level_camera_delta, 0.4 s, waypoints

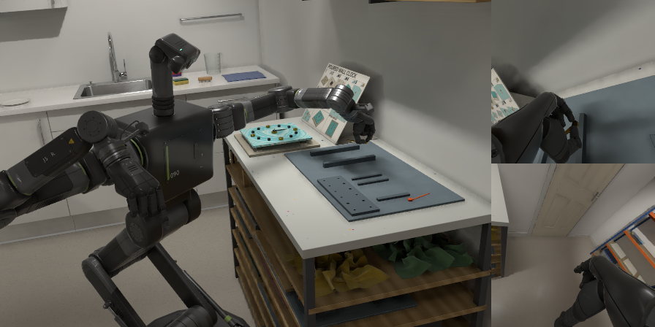R -242 459 909, 0 100 1, 78 0 -62, 65, tips 15 -9 124, 15 99 126, 7 44 74, -10 40 66, -21 39 60. L 386 560 1589, 6 100 5, -76 7 -65, 2, tips 18 -34 106, 18 -58 108, 6 -44 67, -10 -42 59, -22 -41 54. Base. Camera 645, -3 36 93, 100 7 0

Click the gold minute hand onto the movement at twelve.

R500500500500500500499t500500500i500504499m500500499r500500499l500500500 L469499497500547500499t500498499i500503499m500500501r500500500l500500500 B500500500
